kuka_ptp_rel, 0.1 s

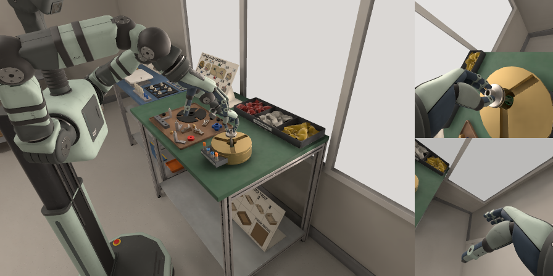R joints 168 24 26 92 45 -36 -29, 525 -251 458, 0 0 -100, 100 0 0, 81, tips 13 -10 103, 18 89 104, 3 89 105, -11 90 102. L joints 125 -10 -2 84 2 -5 17, 642 163 139, 0 -1 -100, -99 -14 0, 11, tips 13 -27 104, 21 -50 105, 4 -50 105, -8 -36 46. Torso joints 797. Base. Camera 515 -851 762, 1 84 -54, 100 -6 -7

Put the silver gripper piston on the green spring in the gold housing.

L: PTP_REL {A1 -0.41, A2 0.05, A3 -0.05, A4 -0.19, A5 0.03, A6 0.22, A7 -0.02}
L: GRIP(0.0)
